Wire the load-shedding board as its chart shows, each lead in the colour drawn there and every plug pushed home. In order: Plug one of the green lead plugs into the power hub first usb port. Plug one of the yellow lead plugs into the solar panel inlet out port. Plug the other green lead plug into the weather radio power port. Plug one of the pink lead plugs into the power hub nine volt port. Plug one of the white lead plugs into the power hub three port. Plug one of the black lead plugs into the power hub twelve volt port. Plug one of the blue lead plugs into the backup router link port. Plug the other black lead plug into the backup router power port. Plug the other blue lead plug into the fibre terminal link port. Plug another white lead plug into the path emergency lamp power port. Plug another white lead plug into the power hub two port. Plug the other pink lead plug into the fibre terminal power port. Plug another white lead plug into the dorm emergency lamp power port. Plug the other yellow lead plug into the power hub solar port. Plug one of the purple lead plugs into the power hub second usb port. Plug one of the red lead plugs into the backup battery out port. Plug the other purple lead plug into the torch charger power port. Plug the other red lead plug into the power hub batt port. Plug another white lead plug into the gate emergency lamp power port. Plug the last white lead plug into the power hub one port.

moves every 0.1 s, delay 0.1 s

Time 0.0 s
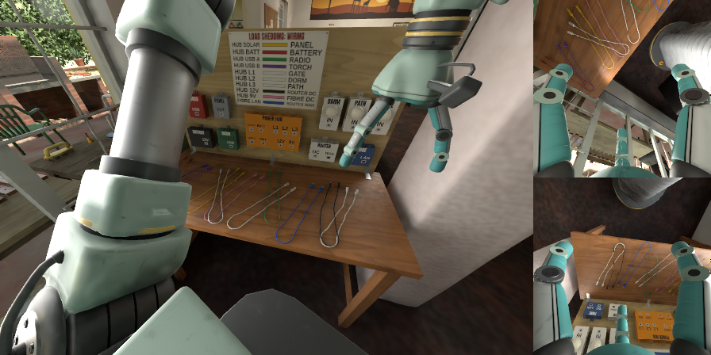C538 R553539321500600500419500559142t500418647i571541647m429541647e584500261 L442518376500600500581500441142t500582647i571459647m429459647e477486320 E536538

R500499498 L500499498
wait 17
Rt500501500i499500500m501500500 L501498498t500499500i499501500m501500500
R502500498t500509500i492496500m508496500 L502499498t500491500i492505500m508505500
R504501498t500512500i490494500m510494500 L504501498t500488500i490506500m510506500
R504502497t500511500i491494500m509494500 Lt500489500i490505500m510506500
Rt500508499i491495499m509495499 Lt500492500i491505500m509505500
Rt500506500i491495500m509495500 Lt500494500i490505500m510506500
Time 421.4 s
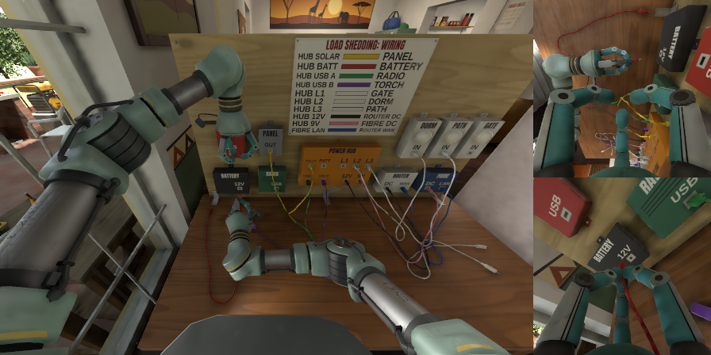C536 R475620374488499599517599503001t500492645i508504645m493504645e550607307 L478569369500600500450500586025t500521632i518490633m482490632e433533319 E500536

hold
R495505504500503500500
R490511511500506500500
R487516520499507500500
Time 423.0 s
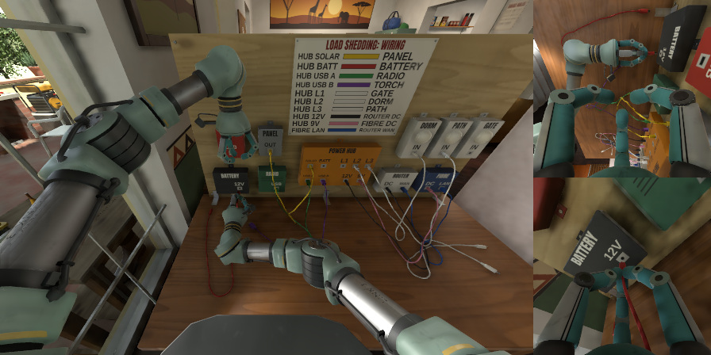C536 R470628390498500600517599500001t500492645i508504645m493504645e533604306 L478569369500600500450500586025t500521632i518490633m482490632e433533319 E500536

R501498509
R501498507
hold
hold
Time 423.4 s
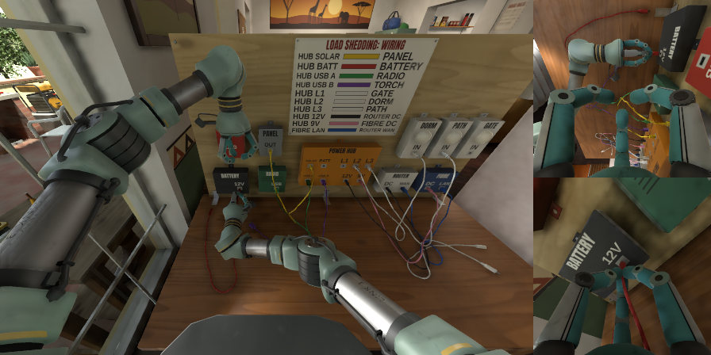C536 R470628393498500600517599500001t500492645i508504645m493504645e532603306 L478569369500600500450500586025t500521632i518490633m482490632e433533319 E500536

hold
hold
R502498503
R502498506
R502498508
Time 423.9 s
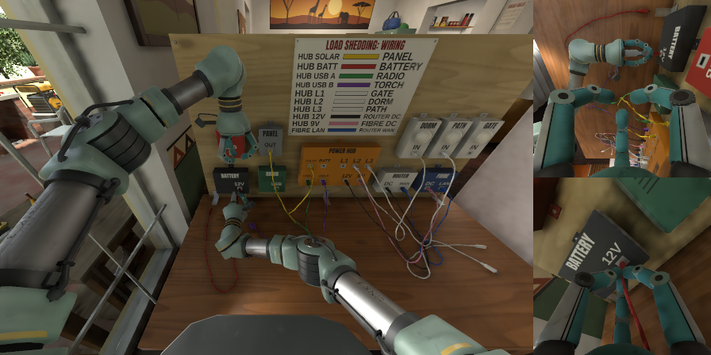C536 R470628393498501600517599500001t500492645i508504645m493504645e531603306 L478569370500600500450500586025t500521632i518490633m482490632e434533319 E500536

R502497509
R502497510
R502497511
R502498510
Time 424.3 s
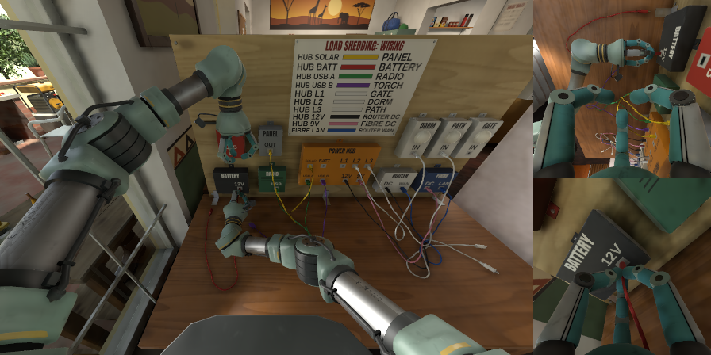C536 R470628396498501600517599500001t500492645i509504644m493504645e529602307 L478569370500600500450500586025t500521632i518490633m482490632e434533320 E500536

hold
R502498504
R503497500500500500500
R503498498
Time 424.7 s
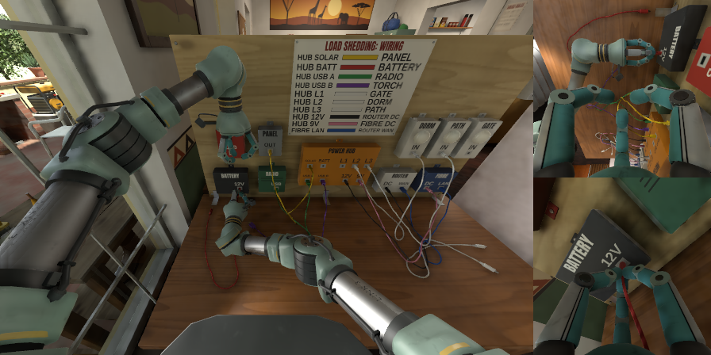C536 R470628396498501600517599500001t500492645i509504644m493504645e529602307 L478569370500600500450500586025t500521632i518490633m482490632e434533320 E500536

R502498496
R502498496
hold
hold
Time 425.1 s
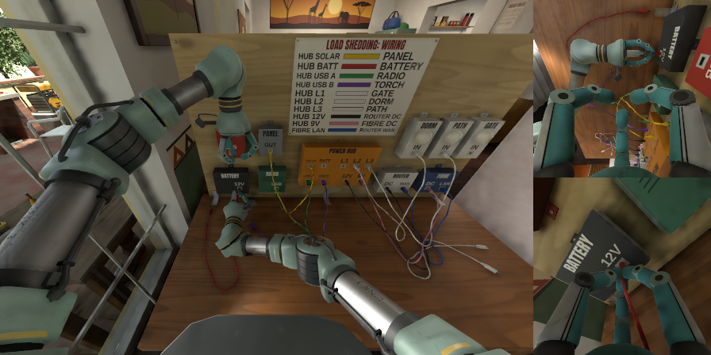C536 R470628394498501600517599499001t500492645i508504645m493504645e531603306 L478569369501600500450500586025t500521632i518490633m482490632e434533319 E500536

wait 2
R501498498i482491489
R501498499t500506495i489495493m510494493
Rt500494499i502502499m497502499
R501497498t500485501i511507501m488507501
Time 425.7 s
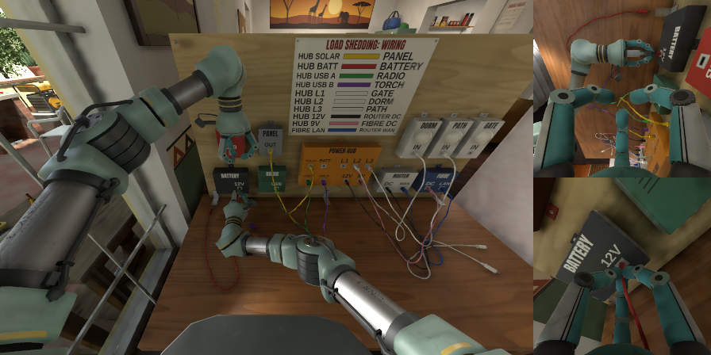C536 R471628394498501600517599500002t500491645i509504645m493504645e531603306 L478569369501600500450500586025t500521632i518490633m482490632e433533319 E500536

R500493490t500484502i513509502m486508502
R501488481t500489502i512508502m488507502e511501503
R504478470i505503501m494503501e522503504
R510470463m499501500e530504505
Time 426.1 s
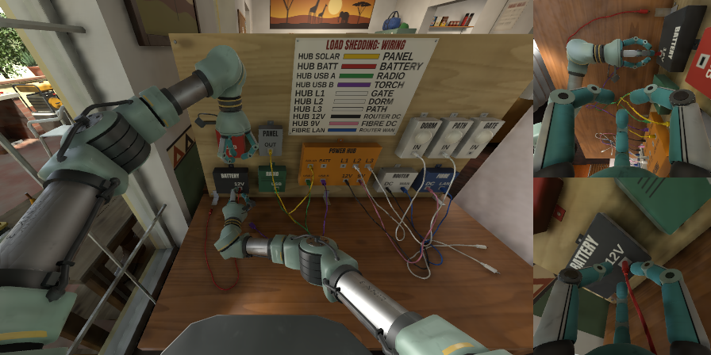C536 R470626391498501600517599499032t500476647i521512646m480512646e533603306 L478569369501600500450500586025t500521632i518490633m482490632e433533319 E500536

R523466462500498500500
R537466466500496500500t500501500
R550468472501494500500
R556471477501494500500
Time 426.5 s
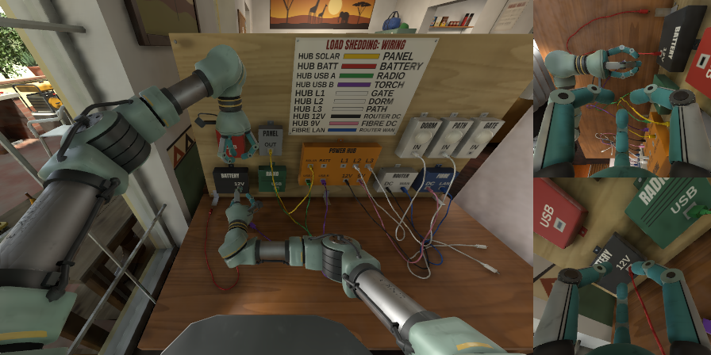C536 R480614378494501600517599500032t500476647i521512646m479512646e553604309 L478569369501600500450500586025t500521632i518490633m482490632e434533319 E500536

R559473479501494500500
R559473480501493500500e572482498
R559473480501493500500e573476495
R559473480501493500500
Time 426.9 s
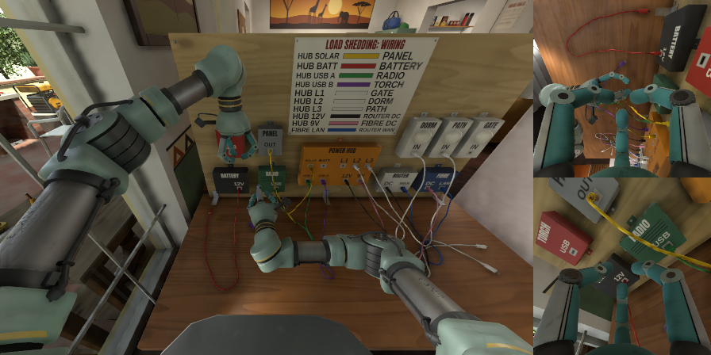C536 R500605371486501599517599502032t500476647i521512646m479512646e578600308 L478569369500600500450500586025t500521632i518490633m482490632e433533319 E500536

R559474480501493500500
R558474480501493500500
R558474480501493500500
R557474481500493500500
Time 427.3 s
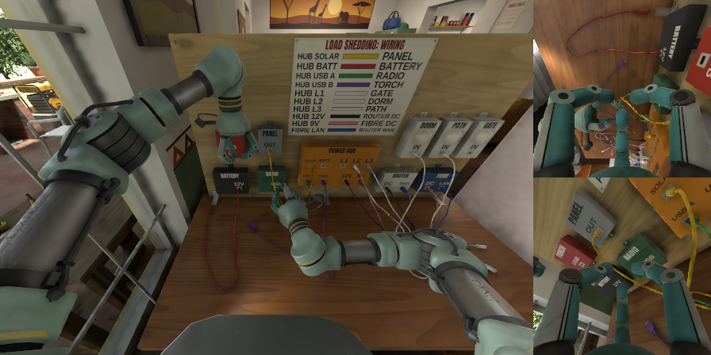C536 R520597365478500597517599504032t500476647i521512646m479512646e602590302 L478569369500600500450500586025t500521632i518490633m482490632e433533319 E500536

R554475481500494500500e561460466
R548477483500494500500
R538482486
R528487489500497500500
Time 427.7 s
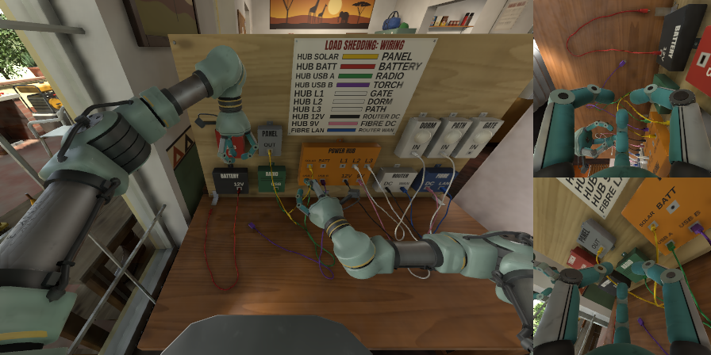C536 R537589359471500596516599505032t500476647i521512646m479512646e621578290 L477569370500600500450500586025t500521632i518490633m482490632e433533319 E500536

R516492493
hold
R501497499
hold
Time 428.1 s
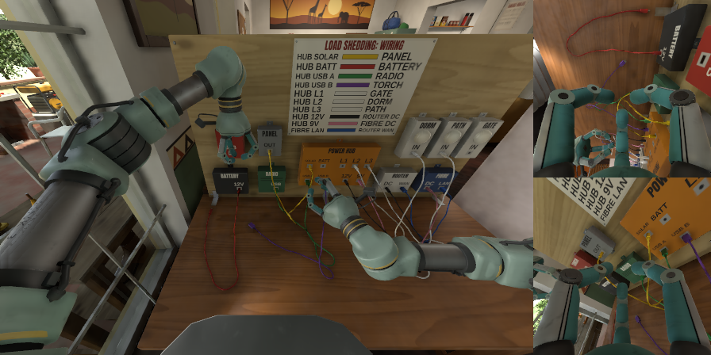C536 R541588358470500595516599505032t500476647i521512646m479512646e626575285 L477570370500600500450500586025t500521632i518490633m482490632e433533319 E500536

hold
hold
hold
R497499498
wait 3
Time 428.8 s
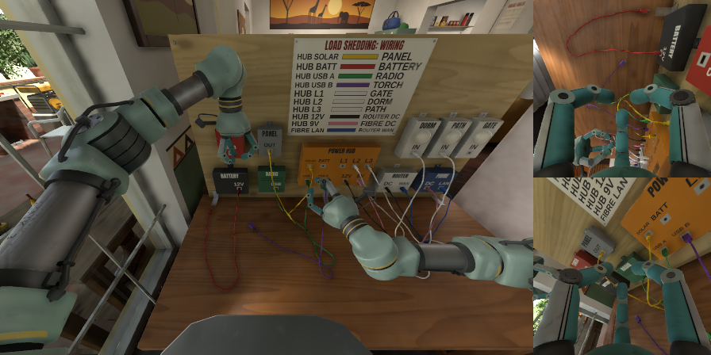C536 R541588358470500595516599505032t500476647i521512646m479512646e626575286 L478570370500600500450500586025t500521632i518490633m482490632e433533319 E500536

R499498499
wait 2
B500496500
B500484500
B500471501
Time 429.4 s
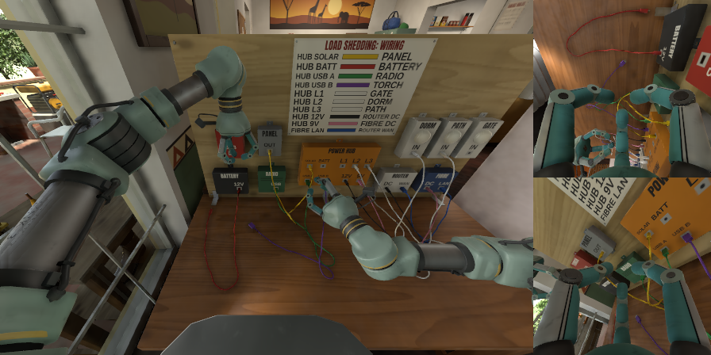C536 R541587358470500595516599505032t500476647i521512646m479512646e628575286 L478570370501600500450500586025t500521632i518490633m482490632e436533319 E500536

B500463501
B500463500
R502499499500499500500 B499472500
R495498499
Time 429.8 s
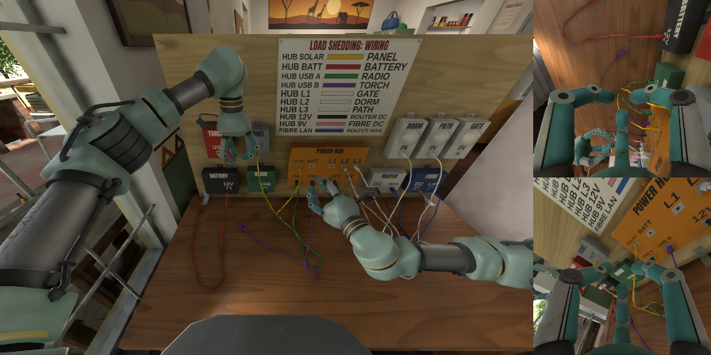C536 R540588358470500595516599505032t500476647i521512646m479512646e625575285 L478569370500600500450500586025t500521632i518490633m482490632e432533319 E500536

hold
hold
hold
hold
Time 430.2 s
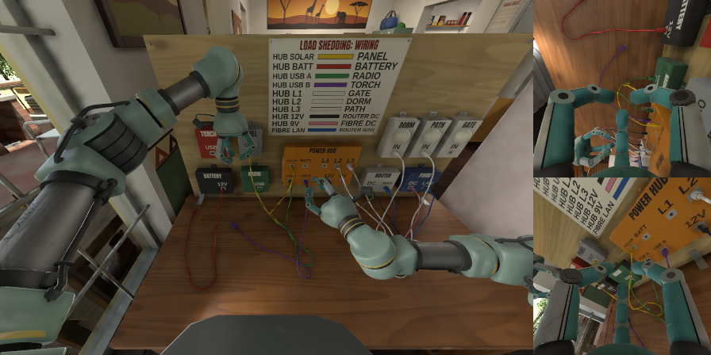C536 R540587358469500595517598505032t500476647i521512646m479512646e627575286 L476570370501600500449500586025t500521632i518490633m482490632e433534319 E500536

hold
hold
hold
hold
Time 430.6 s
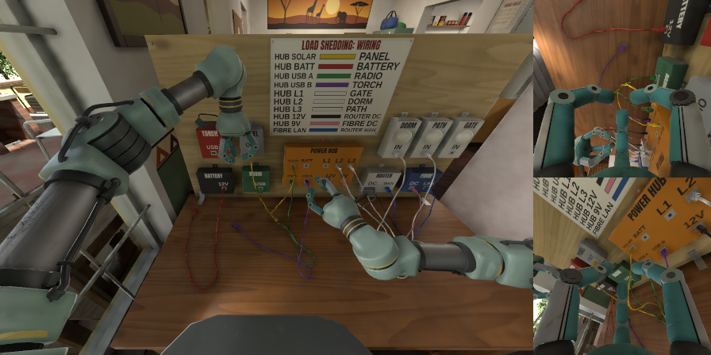C536 R540588358469500595516599505032t500476647i521512646m479512646e625575285 L477569370500600500450500586025t500521632i518490633m482490632e432533319 E500536

R495498500 L496501498t500501500i501499500
R490498506 L497509499500497500500t500505500i505497500m496497500
R483499513 L497519499500492500500
R469499522 L494533500500487500500
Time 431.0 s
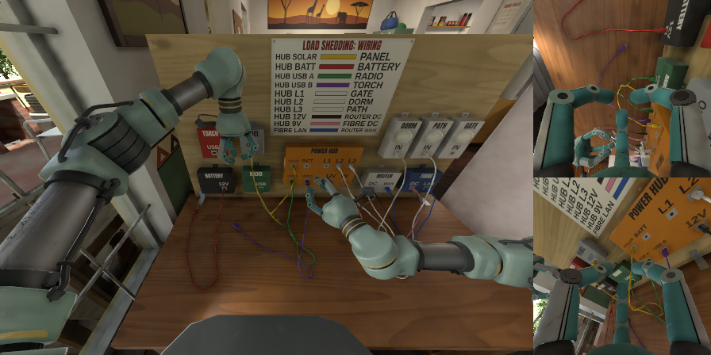C536 R540588358469500595516599505032t500476647i521512646m479512646e626575286 L478570370500600500449500586028t500522632i519489633m481489632e433534319 E500536

R457498525 L491544501500483500500
R444498519 L489553501500480500500
R438498507e444514541 L488558500500478500500
R441498490 L488560500500477500500
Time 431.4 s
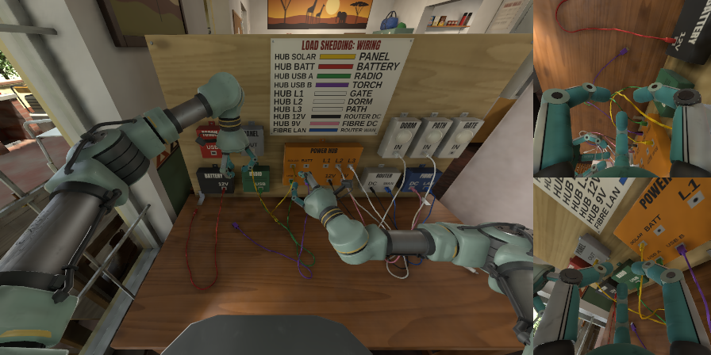C536 R524588367469500595516599505032t500476647i521512646m479512646e609579301 L475587370500600500432500573036t500526632i523487633m478487632e426546320 E500536

R449498477 L489560500500477500500
R461498472 L489560500500477499500
R472498476 L490561500500478500500
R484498485 L490561501501479500500
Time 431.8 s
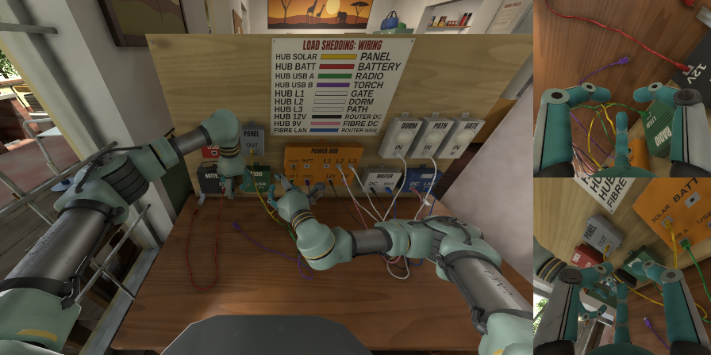C536 R509588361469500595516599505032t500476647i521512646m479512646e597585307 L472606371500600500416500555036t500526632i523487633m478487632e424555320 E500536

L492561501501481500500
L493557502501485500500
L495551502500490500500
L498540502500495500500
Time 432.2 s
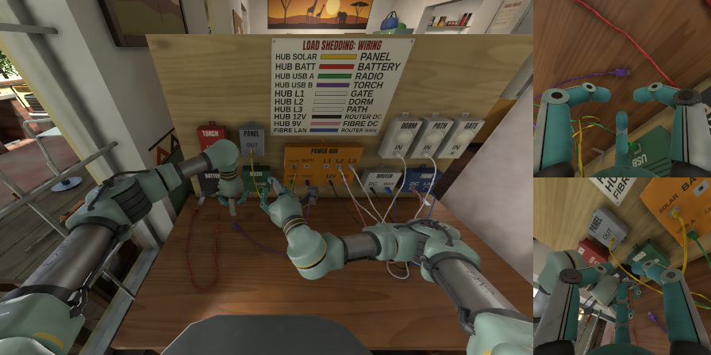C536 R505588358469500595516599505032t500476647i521512646m479512646e593588308 L468629372500600500405500532036t500526632i523487633m478487632e422571318 E500536

L500530501
L500517500
hold
hold
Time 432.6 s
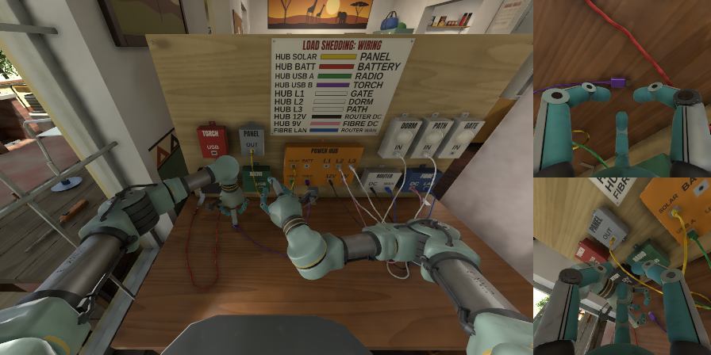C536 R505588358469500595516599505032t500476647i521512646m479512646e593588308 L468639373500600500404500530036t500526632i523487633m478487632e424576318 E500536

hold
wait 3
R501499499
hold
hold
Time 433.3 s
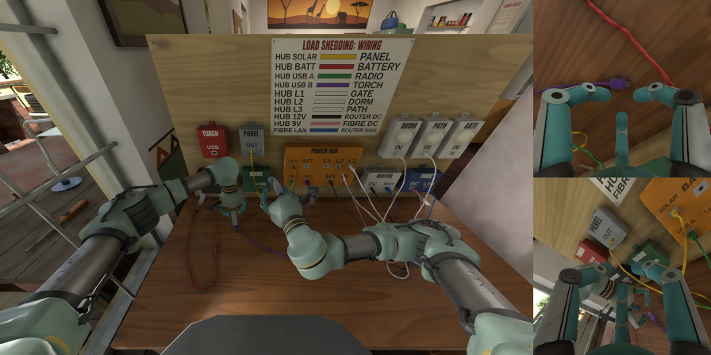C536 R505588358469500595516599505032t500476647i521512646m479512646e593588308 L468640373500600500405500530036t500526632i523487633m478487632e423576318 E500536

hold
L499509496
L497519493500499500500
L496527492
L497527493
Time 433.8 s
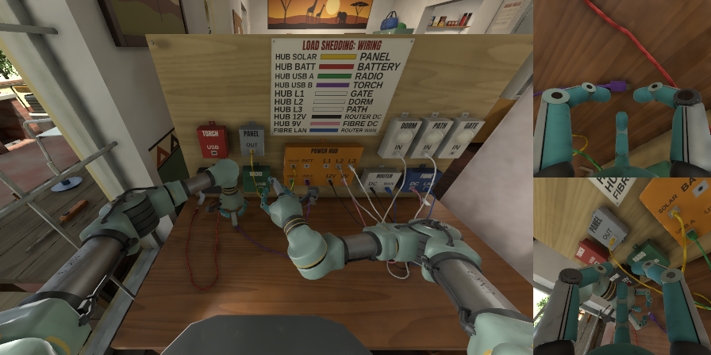C536 R505588358469500595516599505032t500476647i521512646m479512646e593588308 L467644372500600500404500529036t500526632i523487633m478487632e423580317 E500536

L498523495
L499517497
L500509498
hold
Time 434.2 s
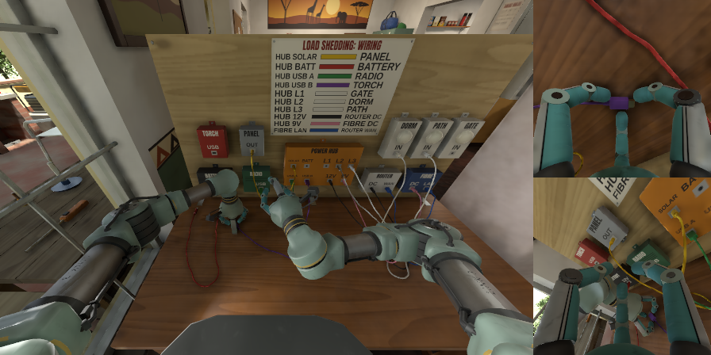C536 R505588358469500595516599505032t500476647i521512646m479512646e593588308 L467652370500600500404500529036t500526632i523487632m478487632e423584315 E500536

hold
Lt500495501i497501501m503502501
Li496502501
Lm504502501
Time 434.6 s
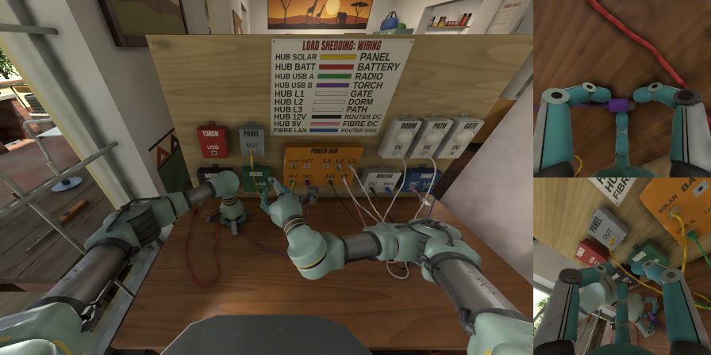C536 R505588358469500595516599505032t500476647i521512646m479512646e593588308 L467652371500600500404500529034t500525632i522488632m478487632e423584316 E500536

Lt500497500i496502500m504503500
Lt500497500i496502500m504503500
Li496502500m504503500
Lt500497500i500500501m499500500
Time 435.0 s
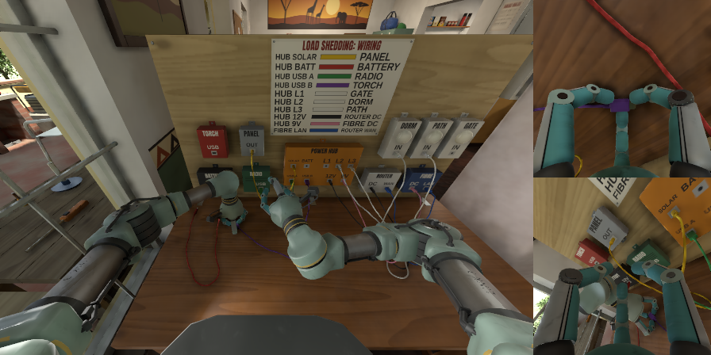C536 R505588358469500595516599505032t500476647i521512646m479512646e593588308 L467652371500600500404500529023t500519632i517490632m483490632e423584316 E500536

Lt500497500i501499500m499499500
Lt500496500
Lt500501500i499500500m501500500
Lt500499499i495503498m505503498
Lt500497497i492505496m508505496
Lt500494497i491505495m510506495
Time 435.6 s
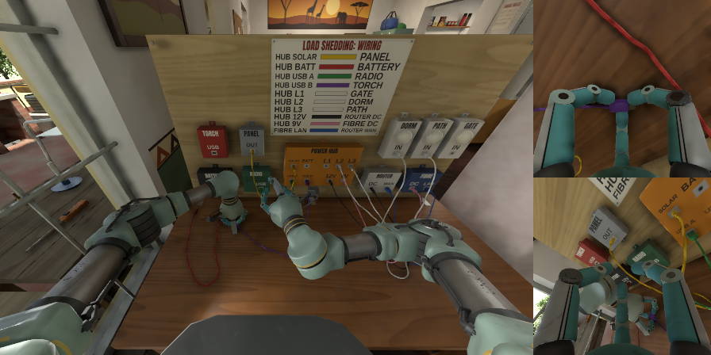C536 R505588358469500595516599505032t500476647i521512646m479512646e593588308 L467652371500600500404500529022t500517632i517490632m482490632e423584316 E500536

Li492504495
hold
Li493502496
Lt500495497i493501497m510506495
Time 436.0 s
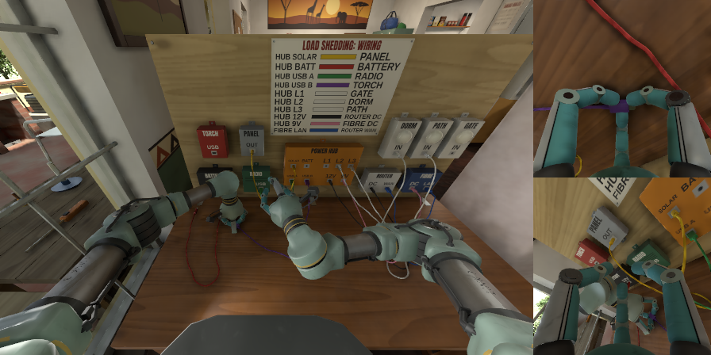C536 R505588358469500595516599505032t500476647i521512646m479512646e593588308 L467652371500600500404500529017t500515631i514495630m484490632e423584315 E500536

hold
hold
hold
L500495498
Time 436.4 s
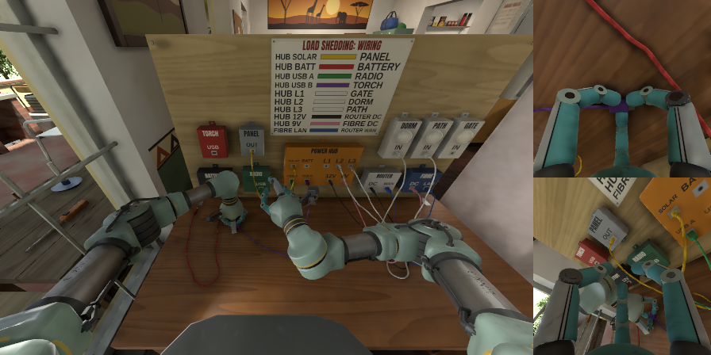C536 R505588358469500595516599505032t500476647i521512646m479512646e593588308 L467652371500600500404500529016t500515631i513497630m484490632e423584315 E500536

L500488498
L500477496500502500500
R499498498 L500467493501503500500
R493497493501499499500 L499455488501505499500
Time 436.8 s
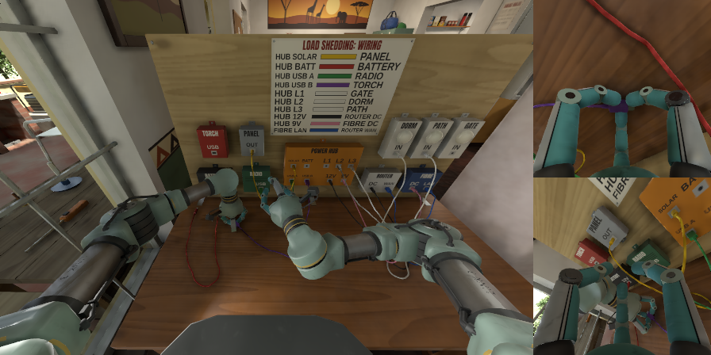C536 R505588358469500595516599505032t500476647i521512646m479512646e593588308 L467646370500600500405500530015t500515631i513497630m484489632e421581316 E500536

R484496488501498499500 L499446485500506499500
R471496481500496500500 L499438483500509498500
R462495476500495500500 L498435483500511498500
R454495471500494500500e457512510 L497433483500513498500
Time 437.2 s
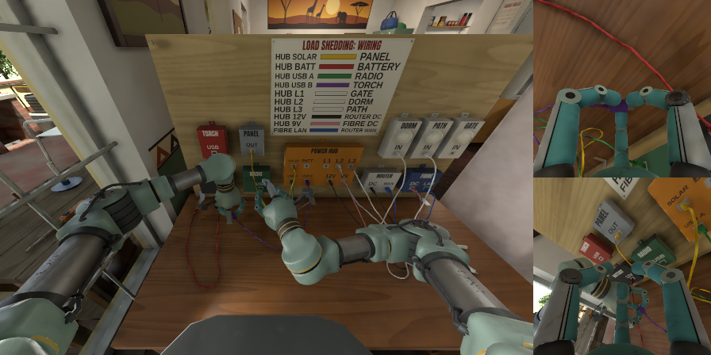C536 R497587353465500594517598506032t500476647i521512646m479512646e586591310 L467627365502600501408502539015t500515631i513497630m484489632e414570316 E500536

R451496470500494500500 L496433484501515498500
R452503474500495500500 L495436486501516498500
R457511480500496500500 L495442487501516497500
R467516489 L496453490500514498500
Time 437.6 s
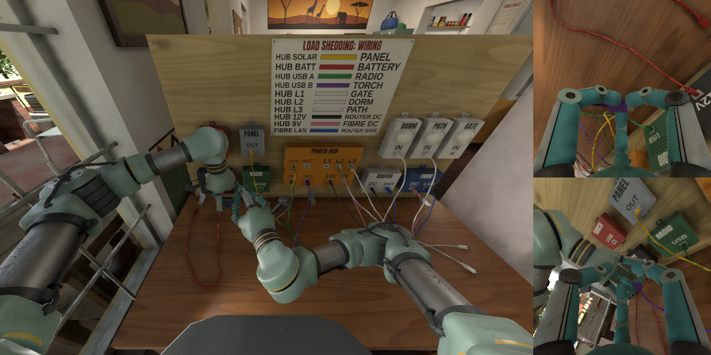C536 R483587345460500592516598507032t500476647i521512646m479512646e574595312 L465608361505600502415503553015t500514630i512497630m484489632e409559315 E500536

R478516495 L498464492500511498500
R489511499 L500478495
L500489497500503500500
R500501499500499500500 L501496498
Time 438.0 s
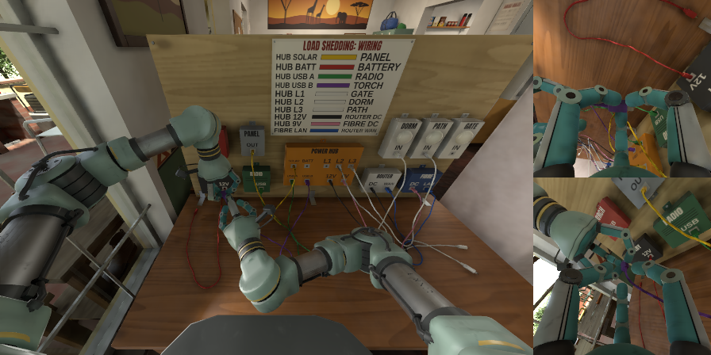C536 R475592343459500591516598507032t500476647i521512646m479512646e565600311 L465596358507600502422504563015t500514630i512497630m484489632e407551314 E500536

hold
hold
Lt500496499i493499497m511507494
hold
